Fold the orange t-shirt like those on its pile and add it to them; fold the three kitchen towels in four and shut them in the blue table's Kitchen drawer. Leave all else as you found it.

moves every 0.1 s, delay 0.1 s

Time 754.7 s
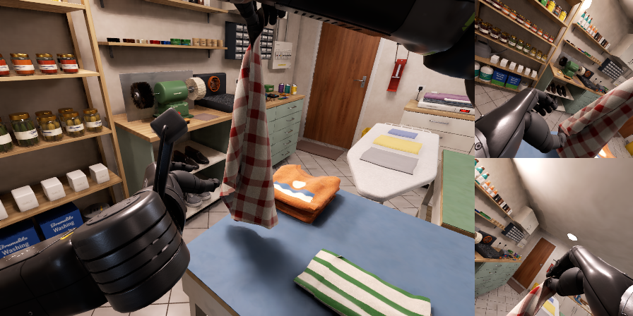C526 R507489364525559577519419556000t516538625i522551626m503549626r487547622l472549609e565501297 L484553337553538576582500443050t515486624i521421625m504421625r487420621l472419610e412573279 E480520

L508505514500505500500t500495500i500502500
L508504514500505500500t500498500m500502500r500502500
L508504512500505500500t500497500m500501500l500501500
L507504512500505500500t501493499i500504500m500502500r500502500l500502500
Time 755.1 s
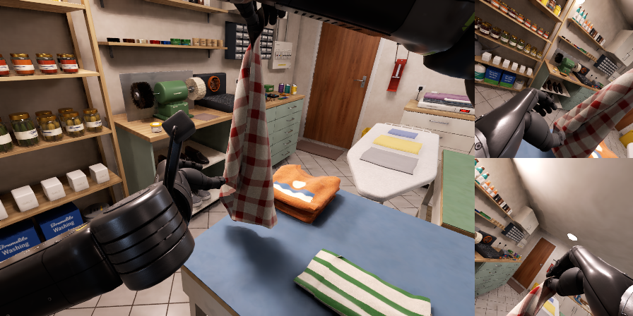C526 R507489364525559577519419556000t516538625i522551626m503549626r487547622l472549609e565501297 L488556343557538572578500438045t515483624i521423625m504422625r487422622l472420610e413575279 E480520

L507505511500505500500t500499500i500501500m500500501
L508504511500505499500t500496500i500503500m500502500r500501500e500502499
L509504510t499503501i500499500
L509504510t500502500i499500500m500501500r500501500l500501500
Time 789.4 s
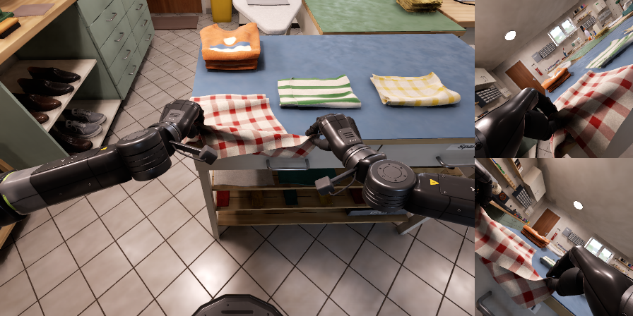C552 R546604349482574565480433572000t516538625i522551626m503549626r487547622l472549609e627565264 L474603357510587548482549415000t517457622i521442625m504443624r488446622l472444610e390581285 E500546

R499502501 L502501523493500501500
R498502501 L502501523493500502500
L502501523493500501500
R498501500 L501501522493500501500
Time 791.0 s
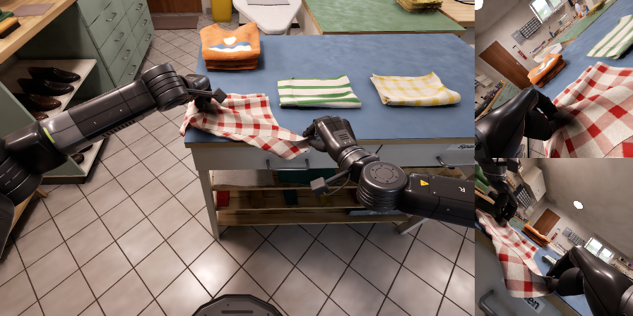C552 R545607351482574565480433572000t516538625i522551626m503549626r487547622l472549609e626567266 L476606379506597526480526406000t517457622i521442625m504442624r488446622l472444610e404573297 E500546

R500498498 L497499493500498500500
R500498498500499500500 L496499488501497500500
R500497497500498500500 L496498484502496500500
R500497497 L497498483502496500500
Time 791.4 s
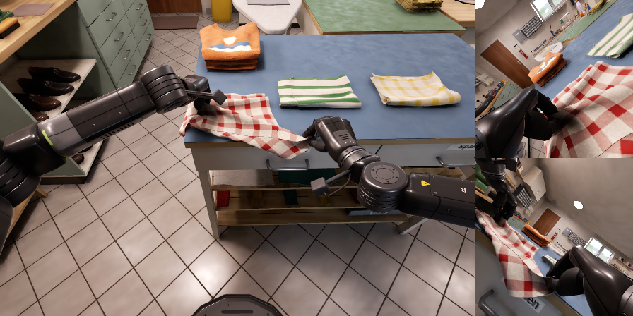C552 R545607350482574564480433571000t516538625i522551626m503549626r487547622l472549609e626567265 L475606377505596526483527405000t517457622i521442625m504442624r488446622l472444610e402574296 E500546

R500497497500498500500 L497498483501495500500
R501498498 L496499484501495500500
R501498498500498500500 L496499484501496500500
R501498497 L496498484501496500500
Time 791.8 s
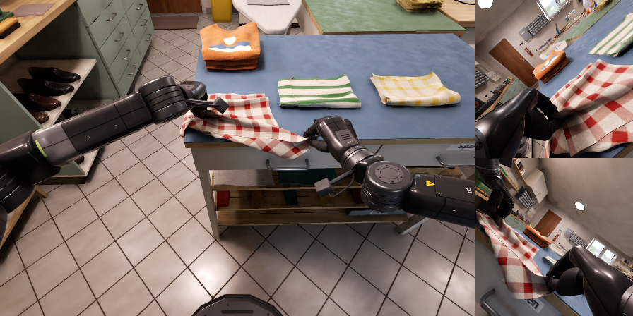C552 R545606350480574564478433571000t516538625i522551626m503549626r487547622l472549609e627566264 L474606371503596529489529405000t517457622i521442625m504442624r488446622l472444610e400576294 E500546

R500497497500498500500 L496498484501496500500
R500497497 L497498483501496500500e495499497
R500498498500498500500 L497499484501496500500
R500498497 L497498485501496500500
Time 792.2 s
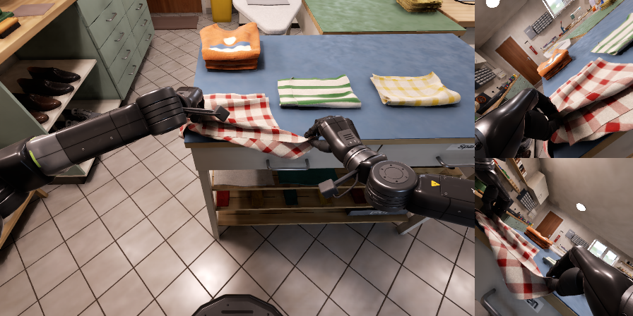C552 R546606349479574564477433571000t516538625i522551626m503549626r487547622l472549609e628565262 L472605365502595530494530405000t517457622i521442625m504442624r488446622l472444610e398576293 E500546

R500498498500499500500 L497499490
L498499495
hold
hold
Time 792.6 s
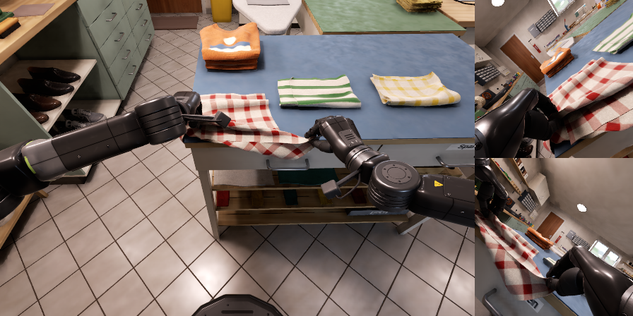C552 R546605349478574563476433570000t516539625i522551626m503549626r487547622l472549609e628565262 L472605362501595531497531405000t517457622i521442625m504442624r488446622l472444610e397576292 E500546

R500499499
hold
hold
hold
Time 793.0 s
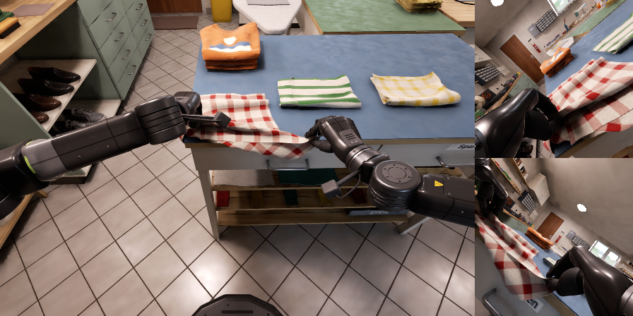C552 R546605349478574563476433570000t516539625i522551626m503549626r487547622l472549609e628565262 L472605362501595531497531405000t517457622i521442625m504442624r488446622l472444610e397576292 E500546

hold
R500497499 L500486496503501500500
R500495499500501500500 L500473493506503499500
R500492498 L499465490508504499500
R500492498 L499468489508505499500
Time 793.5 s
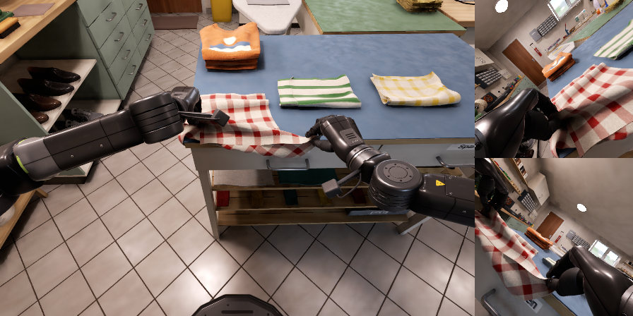C552 R546604348478574563477433571000t516539625i522551626m503549626r487547622l472549609e628565262 L472598360503593537494537407000t517457622i521442625m504442624r488446622l472444610e395575291 E500546

R500493498500501499500 L499472488508505499500
R500494499500502499500e500495503 L499477488508504499500e489492494
R499494499 L499483487508504499500
R500494499500502500500 L500489486507504499500
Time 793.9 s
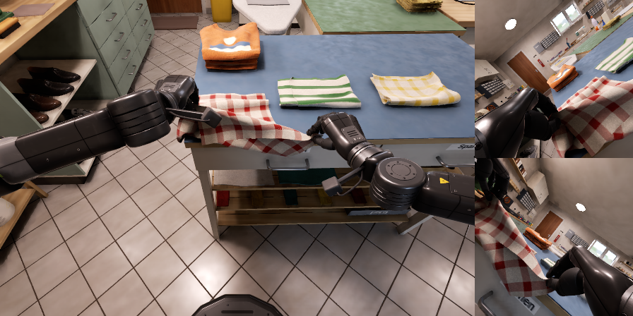C552 R546602348480574564477433571000t516539625i522551626m503549626r487547622l472549609e628563262 L472588356506588546489547412000t517457622i521442625m504442624r488446622l472444610e391572289 E500546

R500494498 L500494482507504499500
R501493498501502500500 L501497479507503499500
R501493498 L501500476507503499500
R500494498500502500500 L501500476507503499500
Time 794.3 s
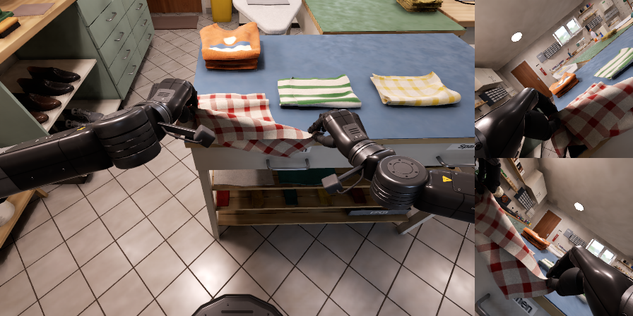C552 R547600348481574564479433571000t516539625i522551626m503549626r487547622l472549609e628563262 L473587349510584554486555418000t517457622i521442625m504442624r488446622l472444610e387574285 E500546

R500495498 L500501479507503499500
R499496498500502500500 L500501484506502499500
R500498499 L500505492
R500501500 L500510498499501500500
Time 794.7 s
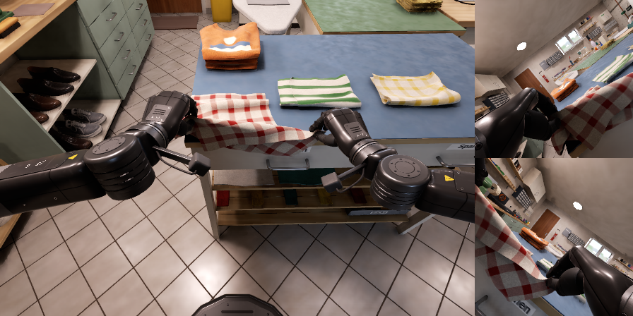C552 R547599348482574565481433572000t516539625i522551626m503549626r487547622l472549609e628562262 L473588343512579560484561423000t517457622i521442625m504442624r488446622l472444610e385577281 E500546

R500504501 L500518502497500500500e500503498
R500506501 L501523503496500501500
R500507501 L501526503496500501500
R500507501 L501523504496500501500
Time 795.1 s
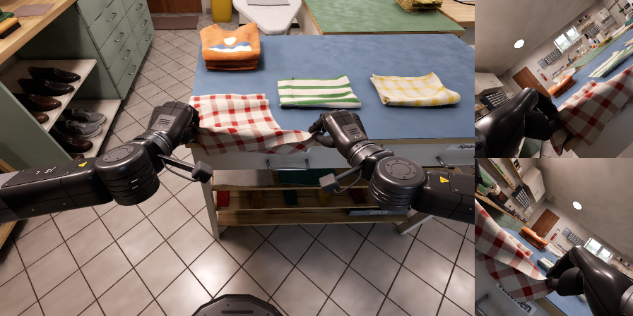C552 R547601348482574565481433572000t516539625i522551626m503548626r487547622l472549609e628563263 L473596344511582556483557420000t517457622i521442625m504442624r488446622l472444610e386579281 E500546

R499506501 L501519506494500501500
R499504502 L501514509491500502500
R500504502 L501511513489500502500
R500504502 L501509515488500502500
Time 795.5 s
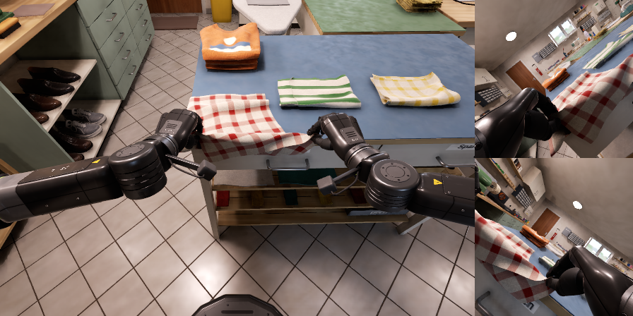C552 R547604349482574565481433572000t516539625i522551626m503548626r487547622l472549609e627565264 L474603347509588547482548414000t517457622i521442625m504442624r488446622l472444610e388580283 E500546

R500504501 L500508517488500502500e508489513
R499503501 L500506518489500502500
R499502501 L499503512493500502500
R499500500
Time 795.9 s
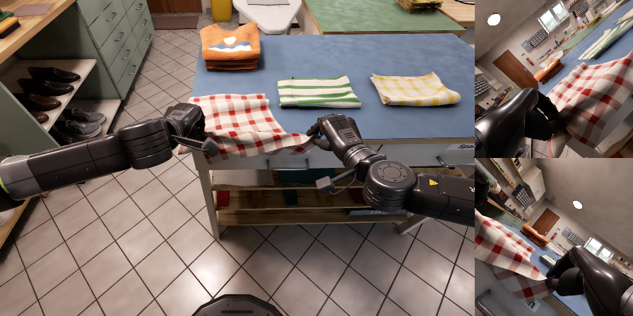C552 R547605350483574565481433572000t516539625i522551626m503548626r487547622l472549609e627565264 L474606353507594534481535408000t517457622i521442625m504442624r488446622l472444610e391576287 E500546

hold
hold
hold
hold
hold
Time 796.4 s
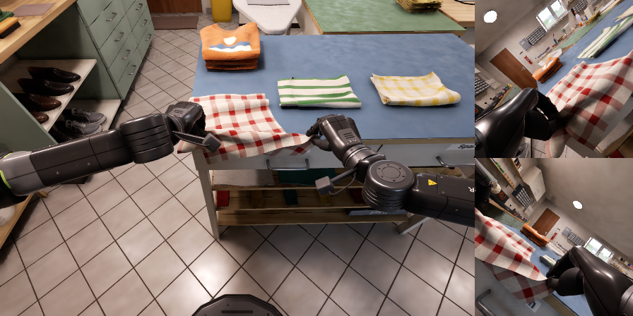C552 R547605350483574565481433572000t516539625i522551626m503548626r487547622l472549609e627565264 L474606353507594534481534408000t517457622i521442625m504442624r488446622l472444610e391576287 E500546

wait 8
L500499500499500500500
L500501500497500500500
L500503501494500501500
L500504501492500502500
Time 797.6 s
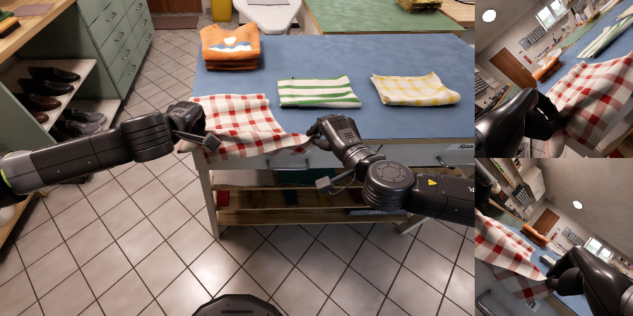C552 R547605350483574565481433572000t516539625i522551626m503548626r487547622l472549609e627566264 L474607353507595531481532407000t517457622i521442625m504442624r488446622l472444610e391576288 E500546

L500504502492500502500
L500504501492500501500
L500504502492500501500
L500502506494500501500
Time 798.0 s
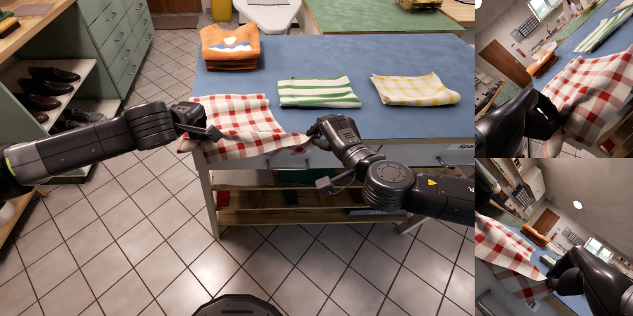C552 R547605350482574565481433572000t516539625i522551626m503548626r487547622l472549609e627566264 L474609354504598521480521404000t517457622i521442625m504442624r488446622l472444610e393574290 E500546

R500499500 L500501510
R500499501 L500501513499500500500
L500501515499500500500
R499499501 L501501515
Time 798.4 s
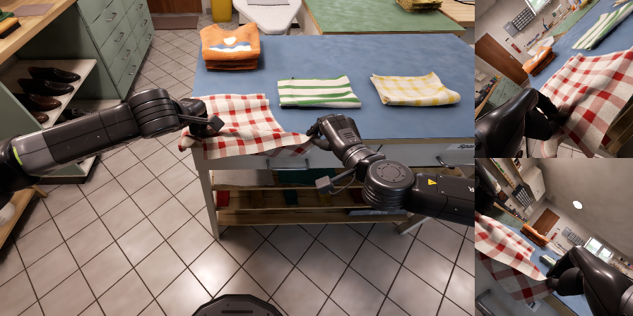C552 R547605351482574565481433572000t516539625i522551626m503548626r487547622l472549609e627566264 L474609358504599516480517404000t517457622i521442625m504442624r488446622l472444610e396573292 E500546

R499499501 L501501515
L501501515499500500500e507496506
R500499501 L500501515
L500501515
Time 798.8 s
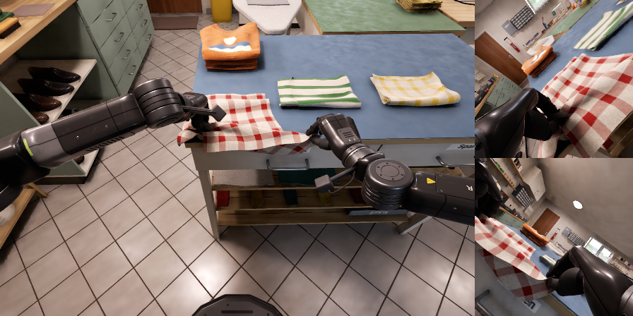C552 R547606351482574565481433572000t516539625i522551626m503548626r487547622l472549609e627566265 L475609364503599515480515403000t517457622i521442625m504442624r488446622l472444610e399572295 E500546

L501501514
R499498500 L500501515500500501500
R499498501 L500501514
L500501509
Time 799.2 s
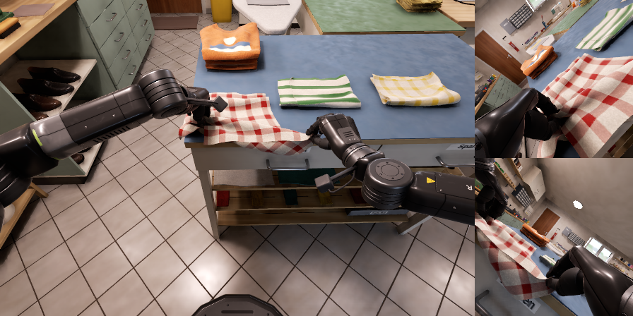C552 R547606352482574565481433572000t516539625i522551626m503548626r487547622l472549609e626566265 L475609370503599514479514403000t517457622i521442625m504442624r488446622l472444610e402572297 E500546

L499501504500500500500
hold
hold
hold
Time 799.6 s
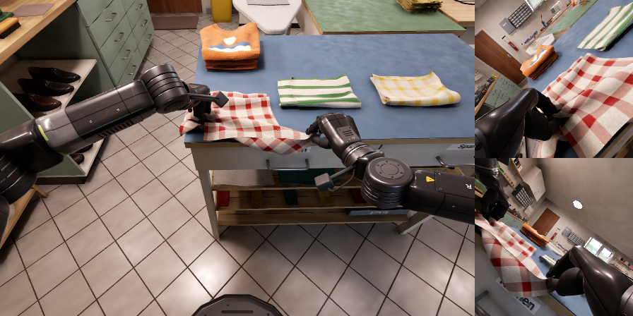C552 R547605352482574565481433572000t516539625i522551626m503548626r487547622l472549609e626566265 L475609372503599514479514403000t517457622i521442625m504442624r488446622l472444610e403572297 E500546

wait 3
L500501500t500496499i500505499
L500500502t499502500i500502499m500499500r500497500l500497500
L500499503t499509502i500497501m500497501r500493500l500494500
L500499503t499510502r500493500
L500499503t499516502i500491501m500493501r500491500l500491500
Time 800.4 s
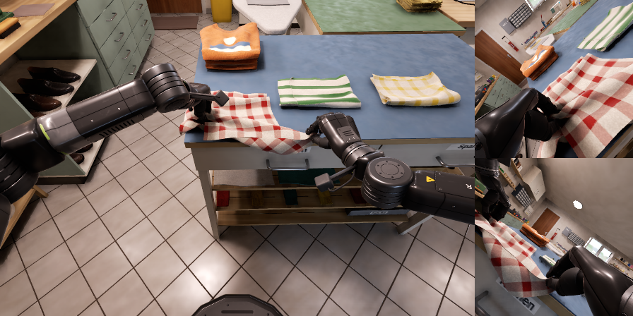C552 R547605352483574565481433572000t516539625i522551626m503548626r487547622l472549609e626566265 L476609373503599514479514403005t516460623i521441625m504440625r488441621l472440610e403571298 E500546

L499499502t499512502i500497500m500498500r500497500l500496500
L499499502t499517501i500493500m500494500r500493500l500493500
L499498502t499512501i500499500m500498500r500498500l500498500
L500494501502500499500t499516500i500493500m500493500r500493500l500493500
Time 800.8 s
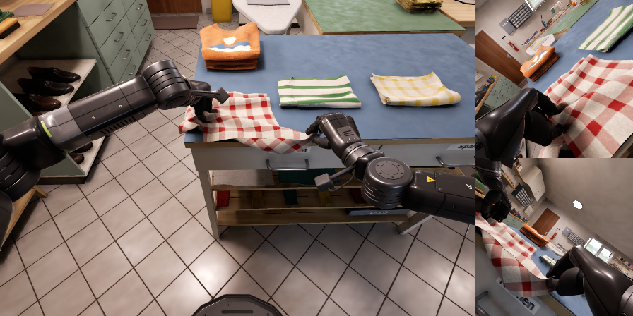C552 R547605352482574565481433572000t516539625i522551626m503548626r487547622l472549609e626566265 L476608374503599514479514403023t515473624i521434625m504435625r488434621l472432610e404571298 E500546

L499489500504500499500t499510500i500498500m500497500r500498500l500497499
L499484499505500499500t500509500i500494500m500494500r500494500l500494499
L499482499505500499500t500499500
L500483500505500499500t501497500i500495500m500496500r500495500l500495500
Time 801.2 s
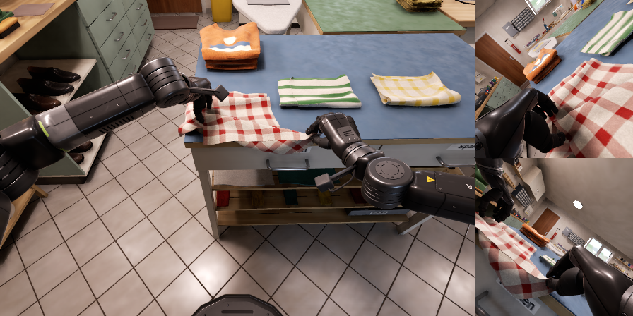C552 R547605352482574565481433572000t516539625i522551626m503548626r487547622l472549609e626566265 L476604374504598518479519404041t514486624i521429626m504429625r488429622l472427609e403570298 E500546

L500485500505500499500t501495500
L500490500i500499500
Lm500499500e498496500
L499498499
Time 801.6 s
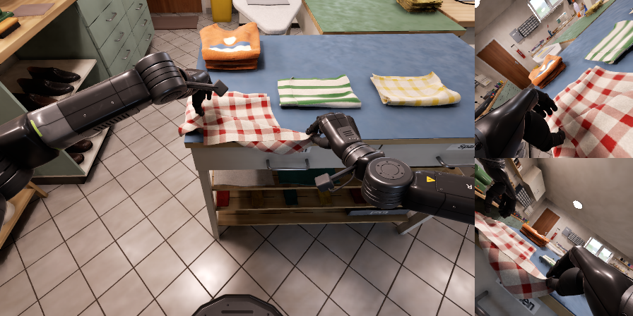C552 R547605352482574565481433572000t516539625i522551626m503548626r487547622l472549609e626566265 L476600375505597523480524405040t515481624i521426626m504426625r488425622l472423609e402569297 E500546

hold
hold
L501497482506501498500t500501500i500499500
L503495465512502497500m500499500r500499500l500499500
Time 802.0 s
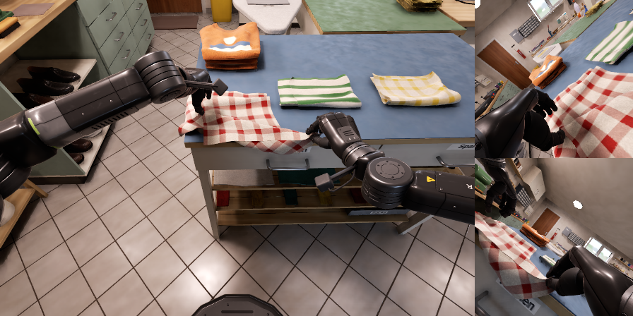C552 R547605352482574565481433572000t516539625i522551626m503548626r487547622l472549609e626566265 L476599375505597524480524405040t515481624i521426626m504426625r488425622l472423609e401569297 E500546

L504495455515503496500
L503496459515503496500t500502500i500499500m500498500r500498500l500498500
L504499465515504496500i500499500r500499500
L504501471514503497500t500501500e486515483
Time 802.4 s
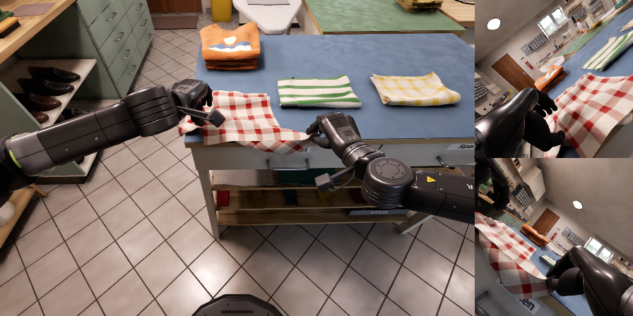C552 R547605352482574565481433572000t516539625i522551626m503548626r487547622l472549609e627566265 L478597360511590542478543413043t515482624i521425626m504424625r488423622l472421609e392576289 E500546

L504504476512502497500e491514486
L504507479510501498500
L504512482509500498500
L503516485508500498500
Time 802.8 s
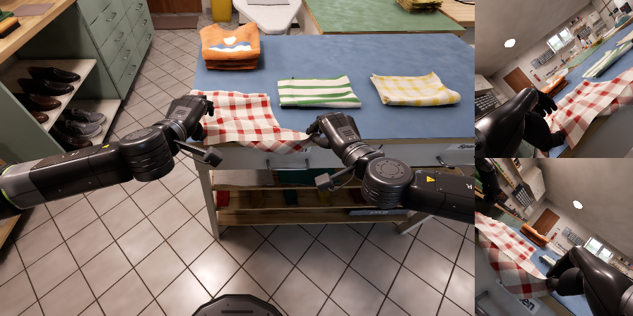C552 R547605352482574565481433572000t516539625i522551626m503548626r487547622l472549609e626566265 L480599351515582556478558421044t515483624i521424626m504423625r488423622l472421609e390582284 E500546

L503518488508500497500
L501518491508500497500
L501517494
L500516497
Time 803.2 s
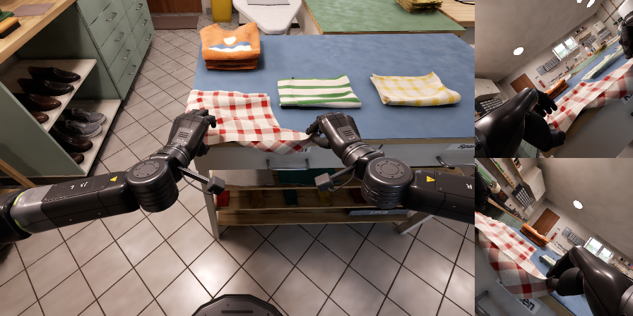C552 R547605352482574565481433572000t516539625i522551626m503548626r487547622l472549609e626566265 L481606348518575564480566428044t515483624i521424626m504423625r488423622l472421609e390590278 E500546

L500514499
L500514500
L500514499e500503497
L499513499e500503498
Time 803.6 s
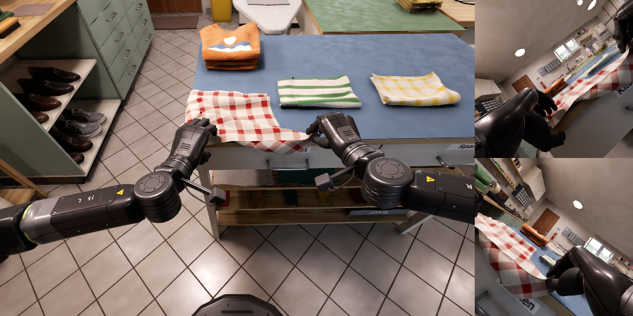C552 R547605352482574565481433572000t516539625i522551626m503548626r487547622l472549609e626566265 L481612347518574564480567428044t515483624i521424626m504423625r488423622l472421609e391593277 E500546

L499507499501500500500
hold
hold
L499501500m500501500
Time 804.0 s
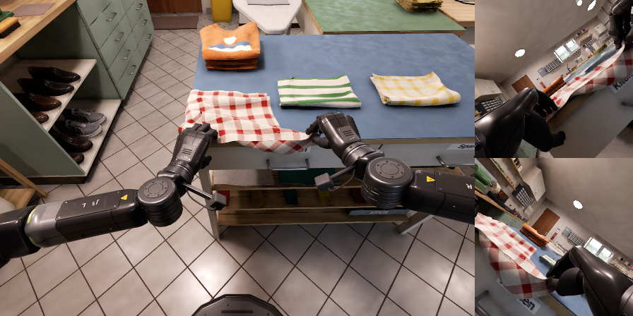C552 R547605352482574565481433572000t516539625i522551626m503548626r487547622l472549609e626566265 L481615347518574565480567429045t515483624i521423626m504423626r488423622l472421609e391593277 E500546

hold
L500500499t500495500i500505500m500506500r500505500l500506500
L500498499
L500497498i500506500r500505500
L500498498t500499500i500502499m500502499r500505500l500504500
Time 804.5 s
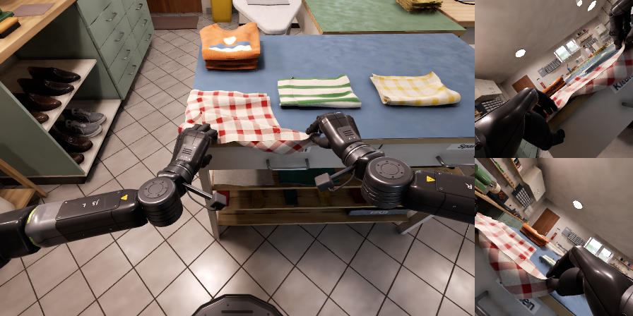C552 R547605352482574565481433572000t516539625i522551626m503548626r487547622l472549609e626566265 L481614347518574565480567429037t515478624i521426626m504426626r488428622l472426609e391593277 E500546

L500498499t500495499i500504499m500503499r500504500l500504500
L501495500t500497500i500506499m500506499r500504500l500505500
L501494500t500492500i500511500m500511500r500505500l500505500
Lt500499500i500501500m500501500r500501500l500501500
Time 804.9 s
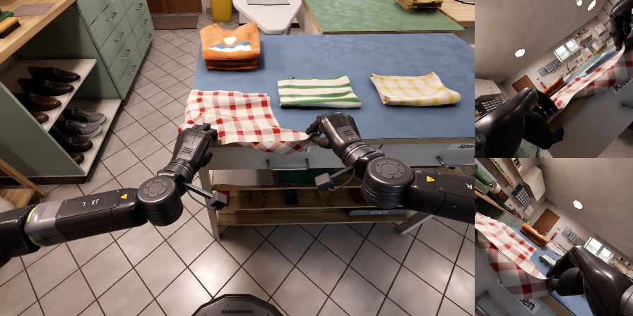C552 R547605352482574565481433572000t516539625i522551626m503548626r487547622l472549609e626566265 L482613347518574565480567429027t515474624i521432625m504432625r488433622l472432609e391593277 E500546

L500496500t500493499i500502500m500501500r500502500l500502500
L500495502t500498500i500503500m500504500r500504500l501505500
L501494503i500504500m500505500r500505500
Lt500499501i500504500m500505500r500505500l500505500
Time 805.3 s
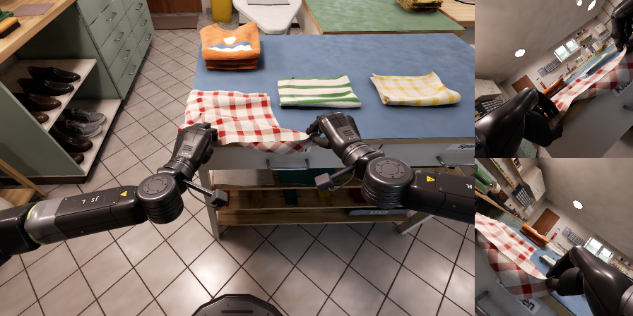C552 R547605352483574565481433572000t516539625i522551626m503548626r487547622l472549609e626566265 L482612348518574565480567429019t515470624i521436625m504436625r488438622l473437609e391592278 E500546

Lt500497501i500504500m500505500r500505500l500505500
Li500504500m500505500r500505500l500505500
Lt500495500i500504500m500505500r500505500l500505500
Lt499494500i500504500m500506500r500505500l500505500
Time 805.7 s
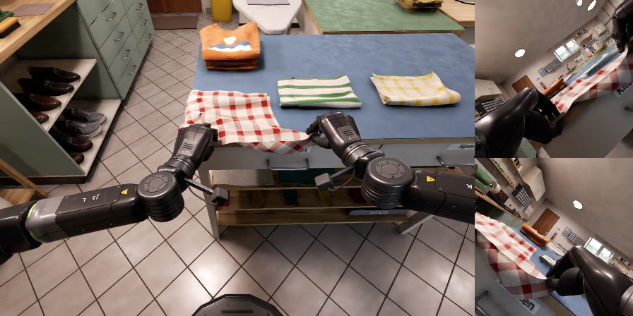C552 R547605352482574565481433572000t516539625i522551626m503548626r487547622l472549609e626566265 L482611348518574565480567429011t516467625i521440625m504441626r488444622l472442609e391592278 E500546

Lt499494500i500504500m500506500r500505500l500505500
L499499499t500494500i500505500m500507499r500505500l500505500
Lt500494500i500505500m500508499r500505500l500505500
Lt500494500i500505500m500503499r500505500l500504500
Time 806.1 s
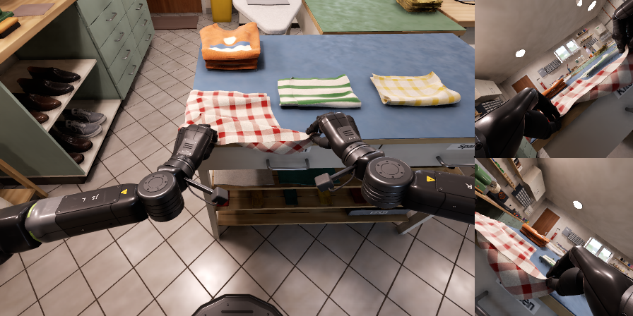C552 R547605352482574565481433572000t516539625i522551626m503548626r487547622l472549609e626566265 L482611348518574565480568429001t515460625i521445626m503444627r487450622l472449609e391592278 E500546

Lt500493499i500506499
Lt500493499i500507499m501501498
Lt500495498i500505498m501504498
Lt501491497i499505498m501505498
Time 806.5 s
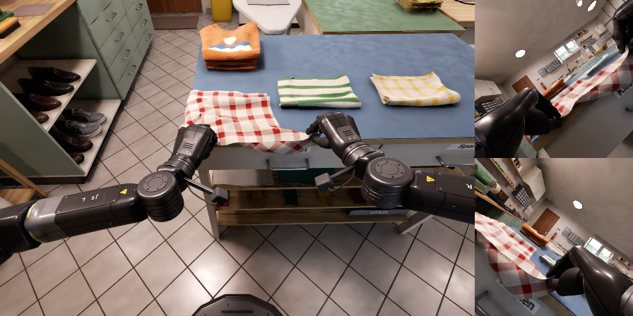C552 R547605352482574565481433572000t516539625i522551626m503548626r487547622l472549609e626566265 L482611348518574565480568429000t515459626i522447626m504445626r487452622l472451609e391592278 E500546

Lt501484495i499509497m500508498
Lt501481494i499511496
Lm500508497
hold
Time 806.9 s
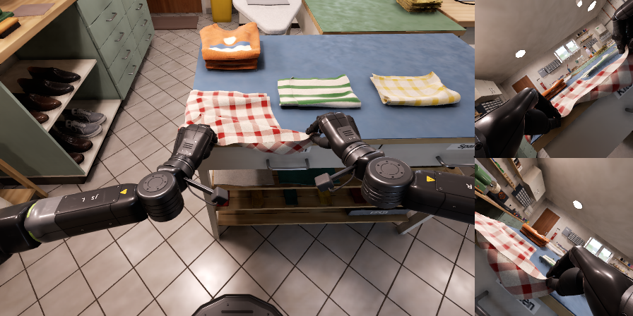C552 R547605352482574565481433572000t516539625i522551626m503548626r487547622l472549609e626566265 L482611348518574565480568429000t514458626i521447626m503446627r487453622l472451609e391592278 E500546

hold
Li498511496
hold
hold
Lt502482494m501508497
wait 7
R499496496 L497493502
R498493493500501500500 L496484504
R498489492 L494475505t502482494e495483506
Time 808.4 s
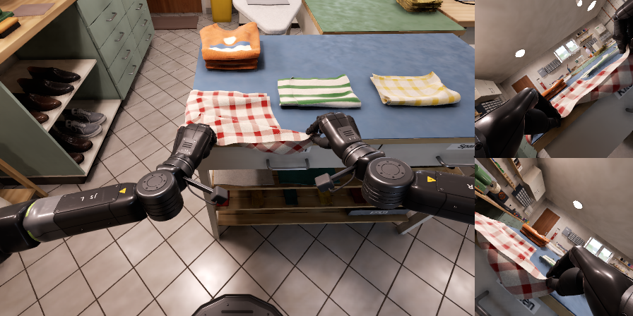C552 R547604350483574565481433572000t516539625i522551626m503548626r487547622l472549609e627565264 L481608349518574565480567429000t514458626i521448626m503448627r487453622l472451609e391591279 E500546

R498486494 L494472505i499511496m501507497
R498483497500501500500 L493470505
R497481500 L493470506t502482494
R495476503501500500500e499489505 L491468508
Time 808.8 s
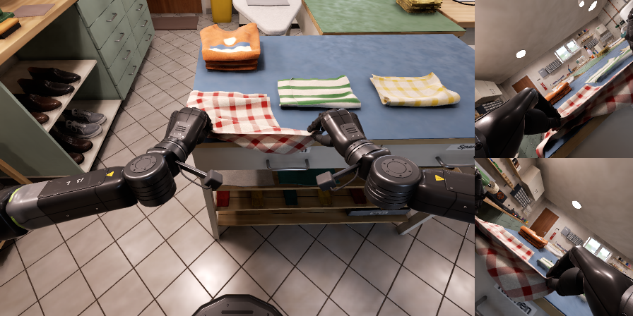C552 R546599350483574565482433572000t516539625i522551626m503548626r487547622l472549609e627563264 L479598351518574565480567429000t514458626i521448626m504448627r487453622l472451609e389585281 E500546

R494473505 L491467509
R493468507 L490465510501500500500
R491465509 L490465510e493478504
R489461512 L488463511e492476503
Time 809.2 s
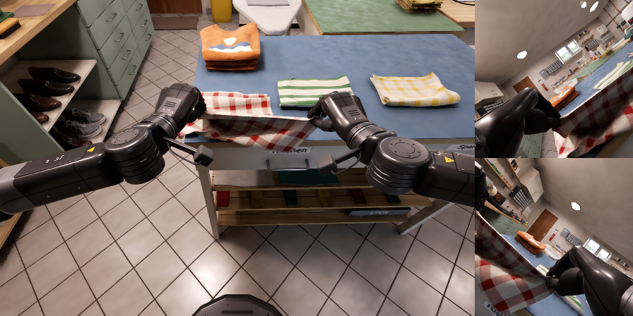C552 R543587352483574565482432571000t516539625i522551626m503548626r487547622l472549609e626558267 L476585355518574565480568429000t515458626i521448626m504448627r487453622l472451609e387577283 E500546

R488458514501500500500 L488462512e493476503
R488454517 L487461513501500499500e494477502
R488455517 L487462512
R491469511 L491474507
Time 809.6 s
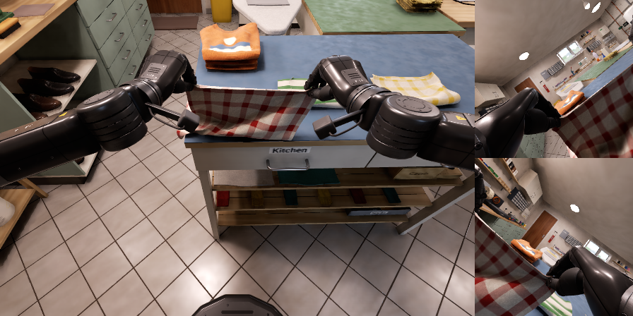C552 R539571359483573566482432571000t516539625i522551626m503548626r487547622l472549609e622551274 L471570360519573566480568430000t515458626i521448626m504448627r487453622l472451609e384568284 E500546

R496485504
hold
hold
hold
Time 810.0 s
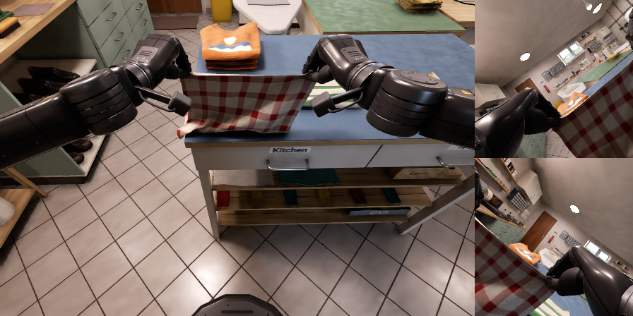C552 R538567360483573566482432571000t516539625i522551626m503548626r487547622l472549609e621550275 L470568361519573566480568430000t515458626i521448626m504448627r487453622l472451609e384566284 E500546

hold
hold
R501500499
hold
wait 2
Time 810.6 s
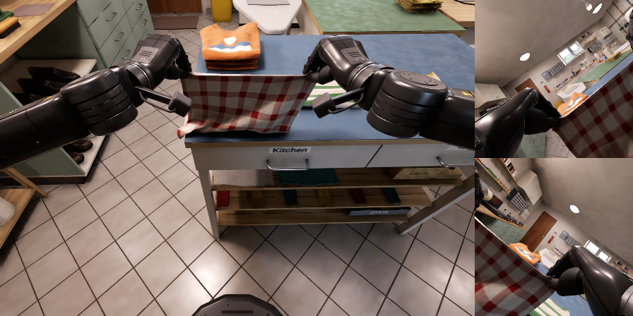C552 R538568360483573566482432571000t516539625i522551626m503548626r487547622l472549609e622550275 L471568361519573566480568430000t515458626i521448626m504448627r487453622l472451609e384566284 E500546

hold
R497483502501500500500e496490504 L497483503501500500500
R495467505502500500500e494483506 L495467506
R493455507e492479508 L493455507502500500500
R493457507502500501500e492479507 L493457506502500499500
R493457507502500501500e492481507 L494458506503500499500
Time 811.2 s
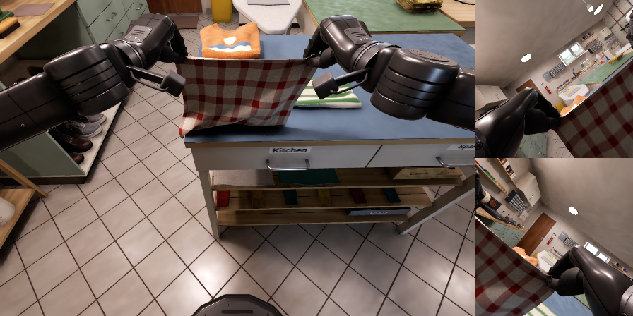C552 R536556363483572567482431570000t516539625i522551626m503548626r487547622l472549609e619543277 L469556364519572567480569431000t515458626i521448626m504448627r487453622l472451609e384559285 E500546

R494457506503500501500e492482506 L494457506
R495458505e492483506 L495457506502500500500
R496459505502500500500e492482505 L496458505502500499500e503487504
R497459505502500500500e491482504 L496460505502500499500e505483505
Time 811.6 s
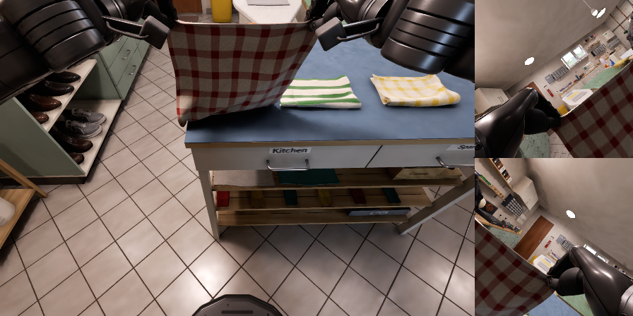C552 R534540366482570569483428568000t516539625i522551626m503548626r487547622l472549609e616536280 L467540367519570569481571433000t515458626i521448626m504448627r487453622l472451609e385552287 E500546

R497459505503500501500e491482503 L496460504502500499500e505481504
R497460504 L497460504502500500500e505479504
R498459503 L498459503503500500500
R498460502502500500500 L498461503
